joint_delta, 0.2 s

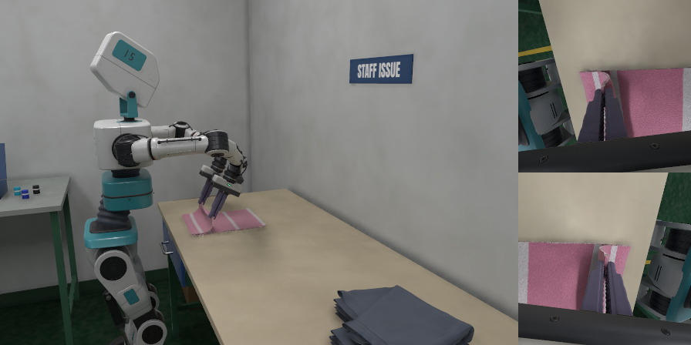R joints 96 20 -116 84 123 -81 -35, 376 -95 875, -47 0 -88, -88 0 47, 5. L joints 90 28 -107 87 114 -88 -35, 377 131 876, -46 0 -89, 89 -1 -46, 4. Torso joints 373. Base. Camera -21 -1814 1441, 33 92 -21, 94 -34 -2

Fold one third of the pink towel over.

R470475501427515470462499 L481467490423520480457501 B500500500
